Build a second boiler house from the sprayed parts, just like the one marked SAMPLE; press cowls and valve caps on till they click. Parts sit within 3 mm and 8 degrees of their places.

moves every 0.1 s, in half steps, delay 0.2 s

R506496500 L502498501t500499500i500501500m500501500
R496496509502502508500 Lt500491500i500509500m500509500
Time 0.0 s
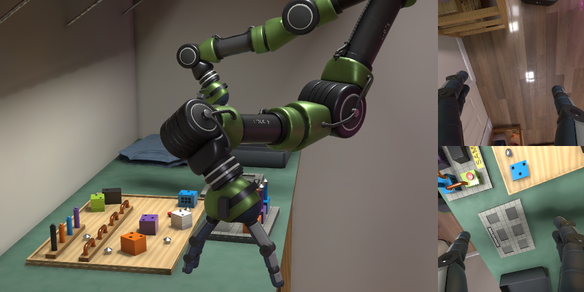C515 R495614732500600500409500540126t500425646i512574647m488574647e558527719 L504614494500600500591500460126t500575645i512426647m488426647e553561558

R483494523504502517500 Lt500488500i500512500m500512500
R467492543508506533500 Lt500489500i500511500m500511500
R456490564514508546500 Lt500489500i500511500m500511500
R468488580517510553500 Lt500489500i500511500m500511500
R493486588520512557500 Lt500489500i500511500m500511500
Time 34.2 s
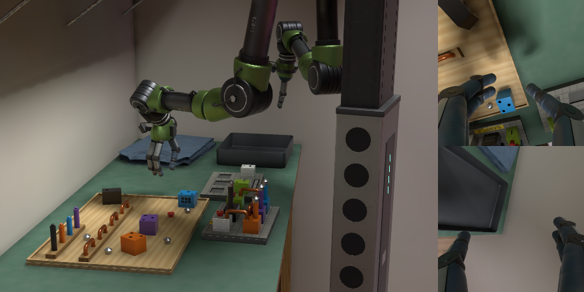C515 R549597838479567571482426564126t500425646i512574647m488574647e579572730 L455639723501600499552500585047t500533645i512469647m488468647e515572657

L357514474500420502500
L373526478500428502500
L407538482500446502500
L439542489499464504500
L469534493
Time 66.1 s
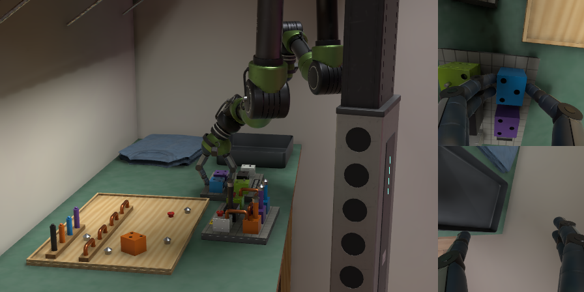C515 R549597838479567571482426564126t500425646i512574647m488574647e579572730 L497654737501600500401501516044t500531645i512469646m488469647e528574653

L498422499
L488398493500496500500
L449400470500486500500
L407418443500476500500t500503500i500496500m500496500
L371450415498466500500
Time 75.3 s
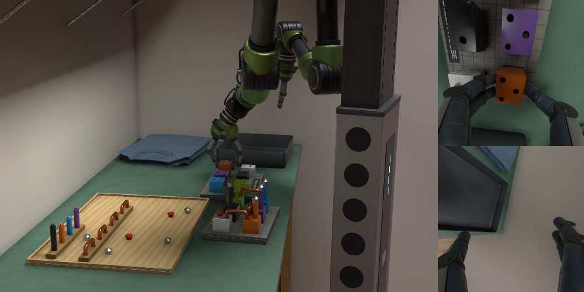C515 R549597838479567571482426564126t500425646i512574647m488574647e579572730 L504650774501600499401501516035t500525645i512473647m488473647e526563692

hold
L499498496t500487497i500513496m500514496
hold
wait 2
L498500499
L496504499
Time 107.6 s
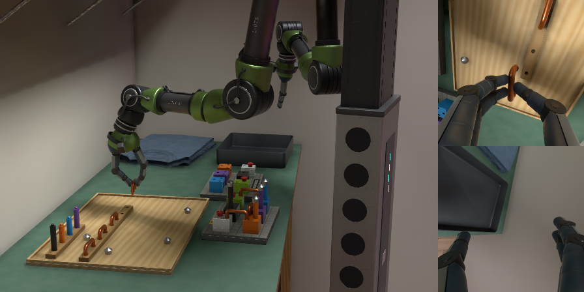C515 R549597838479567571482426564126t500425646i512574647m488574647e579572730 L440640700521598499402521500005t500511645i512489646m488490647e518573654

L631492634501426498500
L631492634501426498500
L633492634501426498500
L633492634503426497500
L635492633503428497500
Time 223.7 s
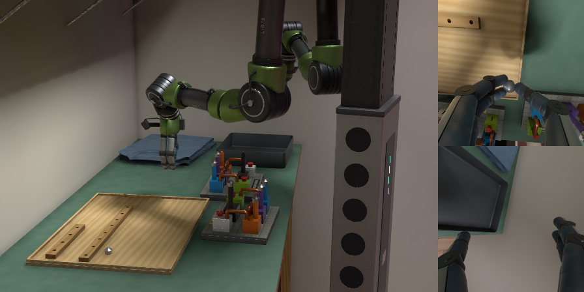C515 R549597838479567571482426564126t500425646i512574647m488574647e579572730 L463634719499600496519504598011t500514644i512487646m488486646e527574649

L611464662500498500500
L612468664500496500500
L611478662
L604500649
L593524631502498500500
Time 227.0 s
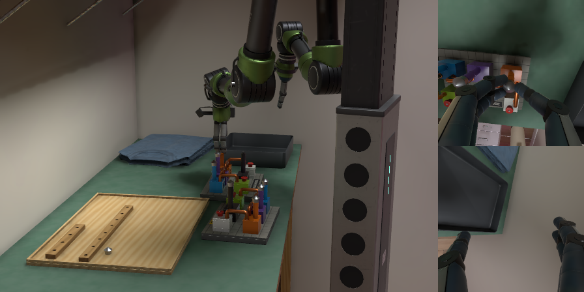C515 R549597838479567571482426564126t500425646i512574647m488574647e579572730 L501637775499600496516504599011t500514645i512487646m488486646e521568678

Lt500499500i500502500m500502500
Lt500501500i500499500m500499500
Lt500502500i500498500m500498500
Lt500503500i500496500m500496500
Lt500503500m500496500
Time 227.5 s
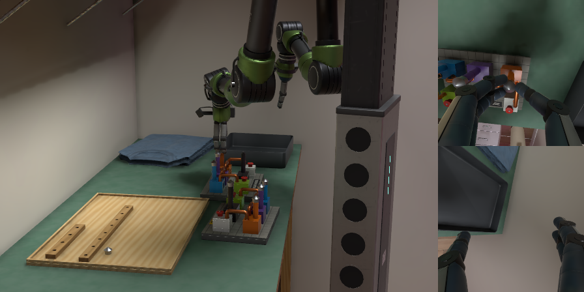C515 R549597838479567571482426564126t500425646i512574647m488574647e579572730 L501637775499600496516504599013t500515645i512486647m488485647e521568678

Li500497500
Lt500502500i500497500m500498500
Lt500502500
Lm500499500
L501496498
L500484500t500501500
L501472504
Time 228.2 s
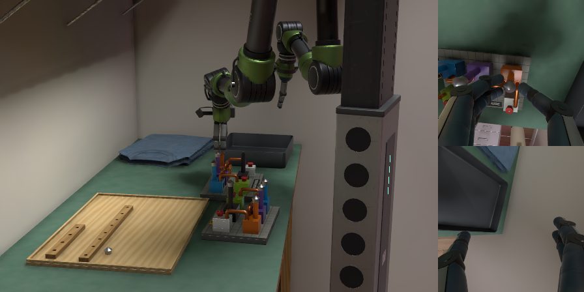C515 R549597838479567571482426564126t500425646i512574647m488574647e579572730 L501637775499600496516504599022t500520645i512481647m488481647e521568678

L504470516506500499500
L506476525510500498500
L506488523
L503500514
L500512502
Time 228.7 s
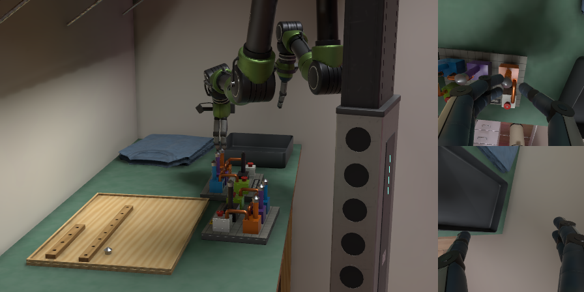C515 R549597838479567571482426564126t500425646i512574647m488574647e579572730 L501633777500600498516502599024t500521645i512480647m488480647e521568678

L501520496
L499522490
L501524487
L501524487i500498501m500498501
Li500496502m500496502
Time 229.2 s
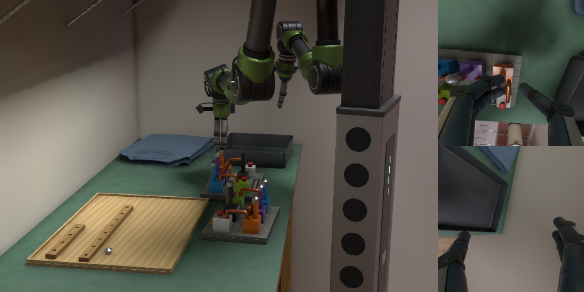C515 R549597838479567571482426564126t500425646i512574647m488574647e579572730 L501634779500600500516500599022t500521645i512482646m488482646e521568679

Li500495503
Li500494503m500494503
Li500493504m500493504
Li500492504m500492504
L502518491i500491504
L502510493i500491504m500491504
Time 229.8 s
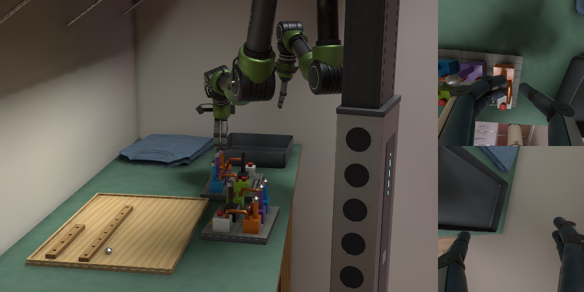C515 R549597838479567571482426564126t500425646i512574647m488574647e579572730 L501634779500600500516500599020t500521645i512484645m488484645e521568679

L501500498i500490504m500491504
L501484498m500491504
L498468492i500492503m500492503
L488448470
L474432438t500502501i500500499m500500499
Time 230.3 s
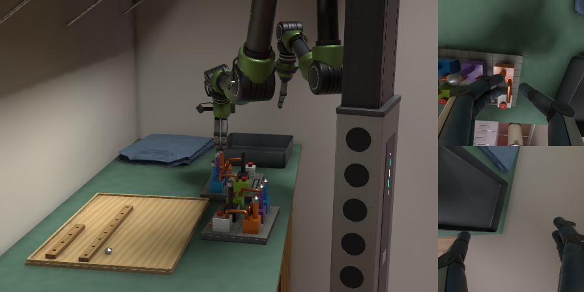C515 R549597838479567571482426564126t500425646i512574647m488574647e579572730 L501633779500600499516501599026t500521645i512478648m488478648e521568679

L457444395i500504498m500504498
L442464360500502500500t500502500m500504497
L430488336i500503498m500503498
L425504325
L422516322500502500500
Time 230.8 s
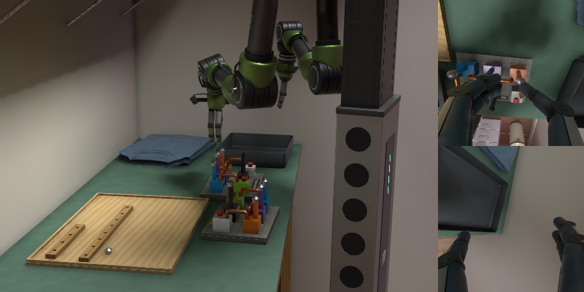C515 R549597839479567571482426564126t500425646i512574647m488574647e579572730 L497624770500600500516500599030t500522646i512476648m488476648e522571668

L422522322498504500500
L423526319
L423528319498504500500
L423530319
L424532321
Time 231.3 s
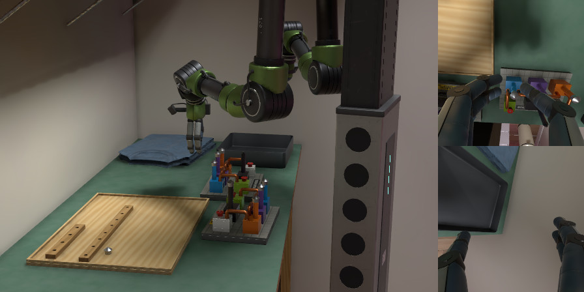C515 R549597838479567571482426564126t500425646i512574647m488574647e579572730 L482626737501600500518499598028t500523645i512478646m488478646e529574647

L424534321498502500500
L424534321
L422534322499504502500
L422532322
L422532322
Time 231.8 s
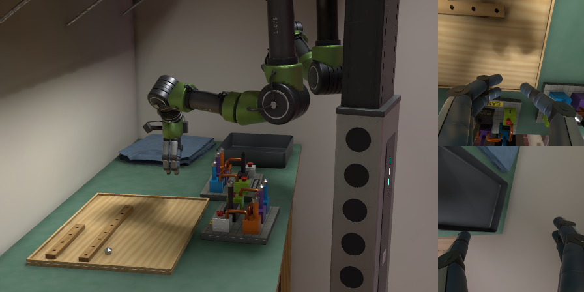C515 R549597838479567571482426564126t500425646i512574647m488574647e579572730 L465632699501600501520499598028t500523645i512478646m488478646e538573642

L421530320498502500500
L421528320
L421524318498504500500
L421520318
L421520320
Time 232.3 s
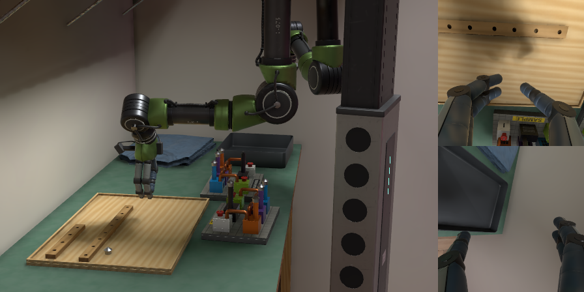C515 R549597838479567571482426564126t500425646i512574647m488574647e579572730 L450638665500600501521499598028t500523645i512478646m488478646e532574647

L429532332
L438546353496502499500
L457556393
L472554431
L487540466498502500500
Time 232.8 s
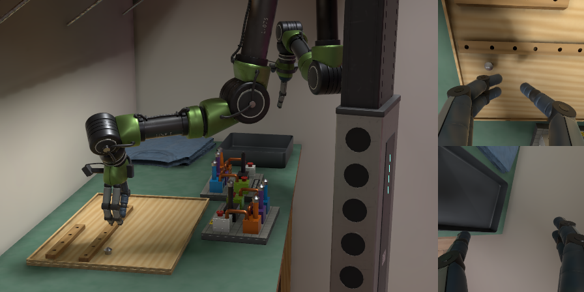C515 R549597838479567571482426564126t500425646i512574647m488574647e579572730 L437643635500600501523499597028t500523645i512478646m488478646e512572641

hold
hold
hold
hold
hold
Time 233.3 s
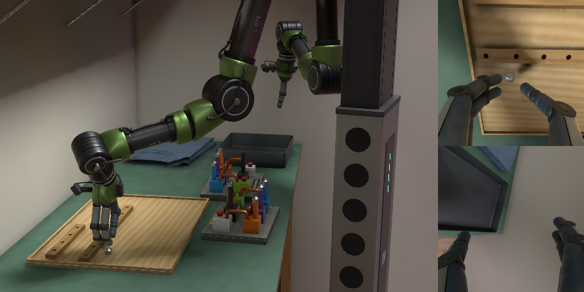C515 R549597838479567571482426564126t500425646i512574647m488574647e579572730 L432652624500600500524500597028t500523645i512478646m488478646e504570637

hold
hold
L502500501
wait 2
L500510502
L499522502
L498532500
L500534500
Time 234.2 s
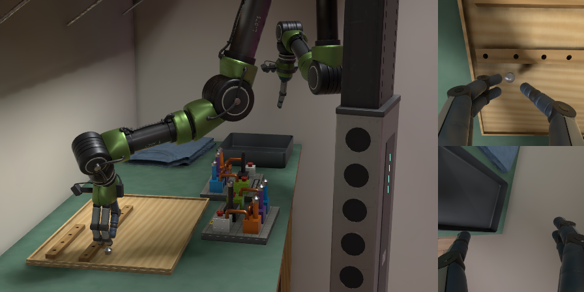C515 R549597838479567571482426564126t500425646i512574647m488574647e579572730 L432652624500600500524500597028t500523645i512478646m488478646e504570637

L500528500
L502522500
hold
L502506500
hold
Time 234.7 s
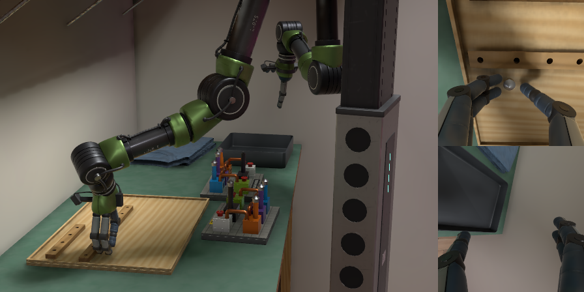C515 R549597838479567571482426564126t500425646i512574647m488574647e579572730 L431658624500600500524500597028t500523645i512478646m488478646e501569636

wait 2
Lt500499500i500501500m500501500
Lt500495499i500503499m500504499
L501500498t500496500i500507500m500505500
Lt500496500i500504500
Lt500497501i500503501m500504501
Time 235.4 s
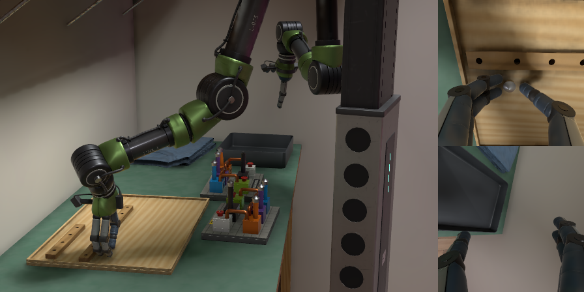C515 R549597838479567571482426564126t500425646i512574647m488574647e579572730 L431659624500600500524500597024t500521645i512480646m488480646e501569636

L500498500t500496500i500504500m500504500
Lt500496500m500505500
Lt500498499i500501499m500502499
Lt500496498i500503499m500504499
Lt500493497i500505498m500506498
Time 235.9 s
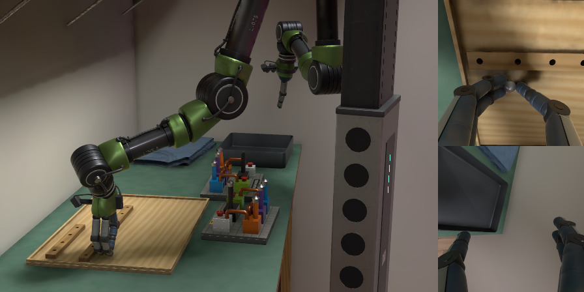C515 R549597838479567571482426564126t500425646i512574647m488574647e579572730 L431659624500600500524500597014t500516645i512485646m488485647e501569635

Lm500505498
L502496501t500496499i500503499m500504499
L503484505
L505470513
L510458539500498500500
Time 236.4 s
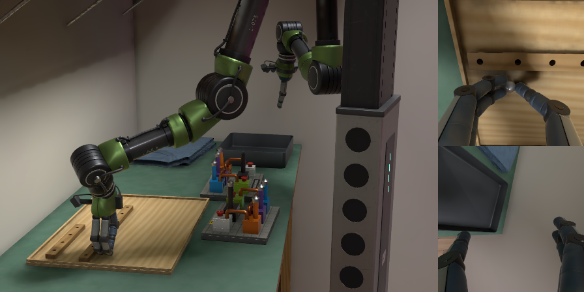C515 R549597838479567571482426564126t500425646i512574647m488574647e579572730 L431659624500600500524500597012t500515644i512486646m488486646e501569635

L516456572
L524460612
L534468644500498500500
L544472664t500495498i500504499m500505498
L552470674500496502500t500494498i500505499m500506498
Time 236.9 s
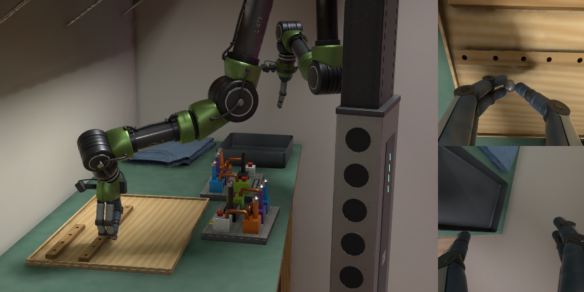C515 R549597838479567572482426564126t500425646i512574647m488574647e579572730 L433652635500600499523501597012t500515645i512486646m488486647e507571640

L559466675t500493498
L566462673500496502500i500505498
L572460670
L579458668500498500500i500506498m500506498
L585456664
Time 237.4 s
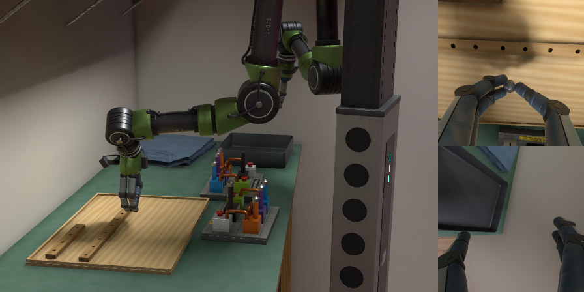C515 R549597838479567571482426564126t500425646i512574647m488574647e579572730 L443646668500600498521502598011t500514645i512486646m488486646e523574647

L590454661502498500500
L597452655502498500500
L602452652502496500500
L610452648
L613454645
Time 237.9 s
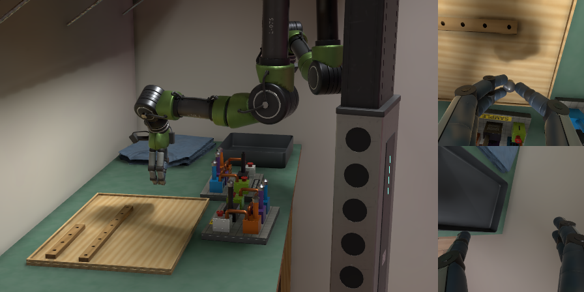C515 R549597838479567571482426564126t500425646i512574647m488574647e579572730 L459637700500600497520503598011t500514645i512487646m488486646e532574645

L618456641502498500500
L624458638
L631460634500498500500
L636462631500496500500
L641468625
